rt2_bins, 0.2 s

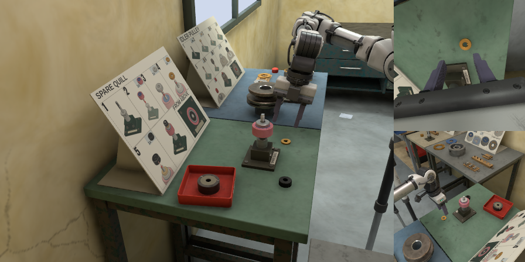R 600 64 77, 21 4 -98, -92 35 -18, 53. Camera 820 976 545, 4 -88 -47, -100 -2 -6

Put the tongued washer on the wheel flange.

0 126 127 108 122 152 128 133
